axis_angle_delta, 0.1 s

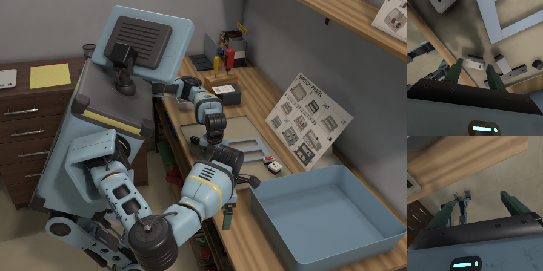R 401 -335 193, 0 0 -100, 0 -100 0, 110. L 441 59 50, 0 0 -100, 85 -53 1, 54. Base. Camera 210 -1068 1027, 13 80 -59, 99 -13 4

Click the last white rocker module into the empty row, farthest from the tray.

right position: 0.0 0.0 0.0
left position: 0.0 0.0 -1.1; rotation: -0.83 -0.12 -0.55 0.1
base: 0.0 0.0 0.0
